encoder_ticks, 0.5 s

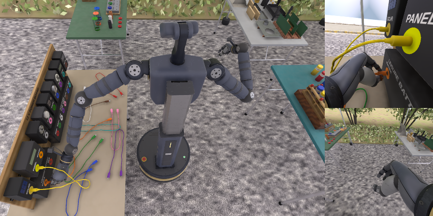R joints -20 51 46 128 74 -80 41, 407 -400 1116, 18 50 -85, 94 -34 0, 13, tips 15 27 124, 16 67 126, 6 43 74, -10 40 66, -22 39 60. L joints -44 65 -89 51 55 -19 -115, -394 733 853, -27 66 -70, 96 18 -20, 1, tips 13 -35 124, 16 -57 126, 6 -45 63, -10 -43 56, -22 -41 51. Torso joints 783. Base. Camera -716 177 2057, 56 -9 -82, -8 -100 6
1823,2629,2577,3508,2889,1143,2515,13,15,27,124,16,67,126,6,43,74,-10,40,66,-22,39,60,1546,2791,1031,2624,2673,1829,745,1,13,-35,124,16,-57,126,6,-45,63,-10,-43,56,-22,-41,51,783,0,0,2048

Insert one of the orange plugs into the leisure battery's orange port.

1824,2631,2575,3515,2886,1141,2524,13,15,27,124,16,67,125,6,43,74,-10,40,66,-21,39,60,1564,2781,1015,2570,2846,1843,586,0,18,-64,111,22,-26,110,6,-45,63,-10,-43,57,-21,-41,52,782,0,0,2048
